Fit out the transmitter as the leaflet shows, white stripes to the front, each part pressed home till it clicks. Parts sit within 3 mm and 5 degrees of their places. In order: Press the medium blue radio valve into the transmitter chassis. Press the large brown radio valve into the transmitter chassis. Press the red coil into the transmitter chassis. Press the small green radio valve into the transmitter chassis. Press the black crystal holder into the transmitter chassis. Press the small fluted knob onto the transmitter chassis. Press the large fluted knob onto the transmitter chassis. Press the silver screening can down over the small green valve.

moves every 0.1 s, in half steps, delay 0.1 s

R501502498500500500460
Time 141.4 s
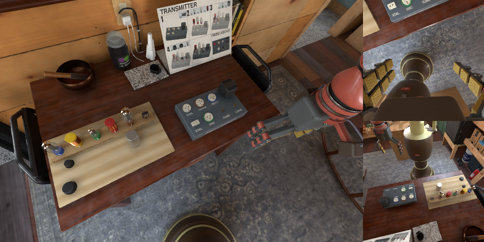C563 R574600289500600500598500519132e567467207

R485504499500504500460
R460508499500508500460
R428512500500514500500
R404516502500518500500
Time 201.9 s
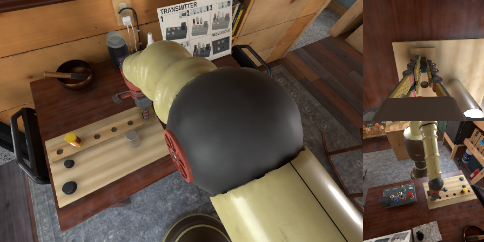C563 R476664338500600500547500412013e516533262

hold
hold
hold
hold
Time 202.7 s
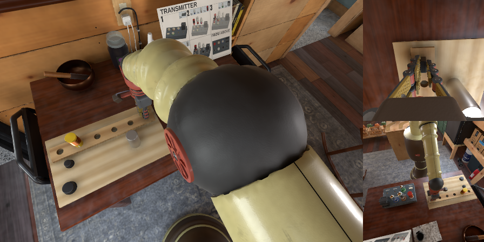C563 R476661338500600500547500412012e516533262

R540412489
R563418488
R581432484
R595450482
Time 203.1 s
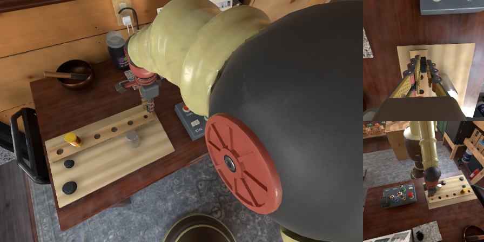C563 R485644336499600501547501412012e522518258

R601460481
R605466481
R605468481
R607474482
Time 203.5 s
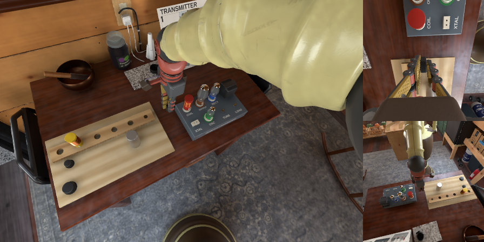C563 R505636333499600500547501412012e533506253

R605484481
R602508482
R591532482
R561556487
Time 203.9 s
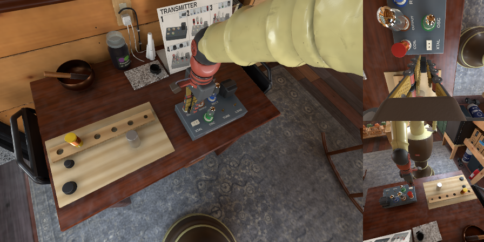C563 R525634330499600500547500412012e544500250

R531564493
R509560496
R501544498
R501522498
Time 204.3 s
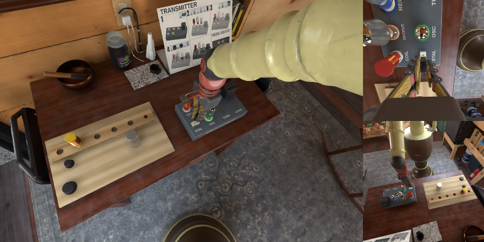C563 R531646329500600500547500412012e547505254

hold
hold
hold
hold
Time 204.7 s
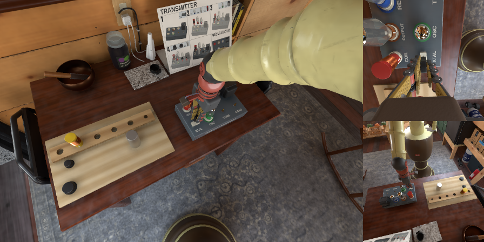C563 R531648329500600500547500412012e547506255

hold
hold
R501500498
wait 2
R501502498
hold
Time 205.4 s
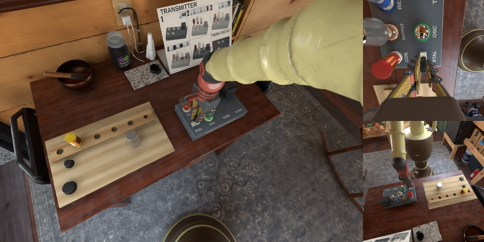C563 R531648329500600500547500412012e547506255

hold
R503502499
R503506499
R503512499
R501514498
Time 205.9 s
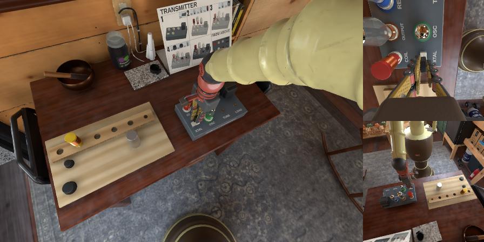C563 R531649329500600500547500412012e547507255

R502512496
R502512496
R504512497
R503514499
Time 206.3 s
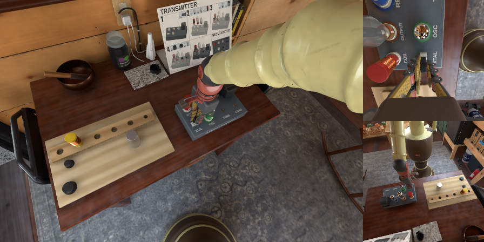C563 R531651329500600500547500412012e547508256

R503512499
R501514498
R501514498
R501516498
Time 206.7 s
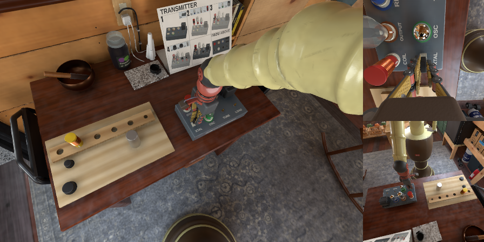C563 R531653329500600500547500412012e546510257

R501516498
R501516498
R501516498
R501518498
